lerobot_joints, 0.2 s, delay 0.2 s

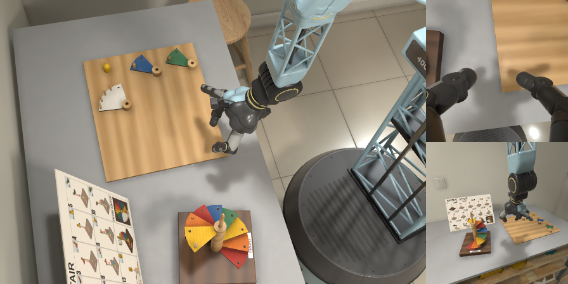R joints 13 50 -10 130 -10 -28 104, 590 -226 197, 41 -19 -89, -38 -93 3, 52, tips 0 -39 175, 30 125 157, 0 36 178, -30 124 157. Torso joints 776. Camera 987 344 1433, -27 -39 -88, -88 47 6
{"j1.pos": 12.8, "j2.pos": 50.5, "j3.pos": -10.4, "j4.pos": 130.4, "j5.pos": -9.8, "j6.pos": -27.6, "j7.pos": 104.0, "grip.pos": 34, "thumb_x.pos": 0.0, "thumb_y.pos": -38.9, "thumb_z.pos": 175.4, "index_x.pos": 30.3, "index_y.pos": 124.8, "index_z.pos": 156.8, "middle_x.pos": 0.0, "middle_y.pos": 36.0, "middle_z.pos": 177.5, "ring_x.pos": -30.3, "ring_y.pos": 124.4, "ring_z.pos": 156.9, "t1.pos": 775.5}

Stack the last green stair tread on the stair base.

{"j1.pos": 18.0, "j2.pos": 54.8, "j3.pos": -13.2, "j4.pos": 125.6, "j5.pos": 0.0, "j6.pos": -24.6, "j7.pos": 109.4, "grip.pos": 34, "thumb_x.pos": 0.0, "thumb_y.pos": -39.0, "thumb_z.pos": 175.3, "index_x.pos": 30.3, "index_y.pos": 124.7, "index_z.pos": 156.9, "middle_x.pos": 0.0, "middle_y.pos": 36.1, "middle_z.pos": 177.5, "ring_x.pos": -30.3, "ring_y.pos": 124.5, "ring_z.pos": 156.7, "t1.pos": 776.5}
